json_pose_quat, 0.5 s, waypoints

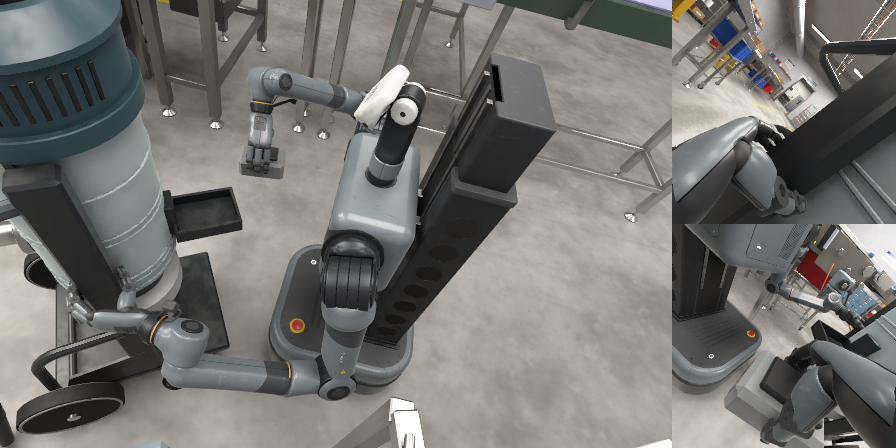R 364 -230 568, -1 1 -100, -17 99 1, 74, tips 16 0 124, 28 91 125, 6 91 125, -17 91 121. L 553 287 639, 69 -73 1, -73 -69 -1, 65, tips 17 -5 124, 27 -87 124, 6 -87 125, -16 -88 121. Camera 137 597 1416, -2 -61 -79, -97 -18 17
{"right": {"position": [0.364, -0.230, 0.568], "rotation": [0.004, 0.085, -0.996, -0.004], "gripper": 0.074, "thumb": [0.016, 0.000, 0.124], "index": [0.028, 0.091, 0.125], "middle": [0.006, 0.091, 0.125], "ring": [-0.017, 0.091, 0.121]}, "left": {"position": [0.553, 0.287, 0.639], "rotation": [0.278, 0.646, -0.281, 0.653], "gripper": 0.065, "thumb": [0.017, -0.005, 0.124], "index": [0.027, -0.087, 0.124], "middle": [0.006, -0.087, 0.125], "ring": [-0.016, -0.088, 0.121]}}

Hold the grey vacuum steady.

{"right": {"position": [0.404, -0.090, 0.695], "rotation": [-0.001, 0.210, -0.978, -0.005], "gripper": 0.060, "thumb": [0.019, 0.039, 0.122], "index": [0.026, 0.067, 0.123], "middle": [0.006, 0.078, 0.124], "ring": [-0.016, 0.086, 0.121]}, "left": {"rotation": [0.278, 0.647, -0.279, 0.653], "gripper": 0.050, "thumb": [0.022, -0.045, 0.117], "index": [0.026, -0.065, 0.123], "middle": [0.006, -0.075, 0.122], "ring": [-0.017, -0.082, 0.121]}}
